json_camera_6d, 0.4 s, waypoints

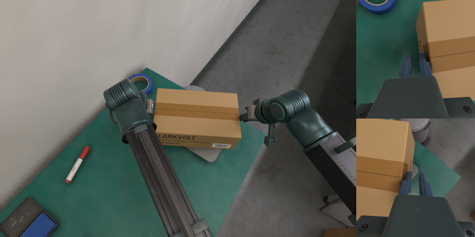R 218 2 736, -16 13 98, 99 8 15, 13. L -97 -18 732, 12 14 98, 99 5 -13, 13. Camera 1545, 4 -49 -87
{"right": {"position": [0.218, 0.002, 0.736], "rotation": [0.059, -0.989, 0.139, 0.986, 0.080, 0.148], "gripper": 0.013}, "left": {"position": [-0.097, -0.018, 0.732], "rotation": [0.067, -0.990, 0.128, 0.990, 0.050, -0.131], "gripper": 0.013}}

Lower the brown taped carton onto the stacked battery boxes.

{"right": {"position": [0.214, -0.010, 0.740], "rotation": [0.059, -0.989, 0.134, 0.981, 0.083, 0.177], "gripper": 0.016}, "left": {"position": [-0.083, -0.030, 0.736], "rotation": [0.068, -0.990, 0.122, 0.986, 0.048, -0.162], "gripper": 0.016}}
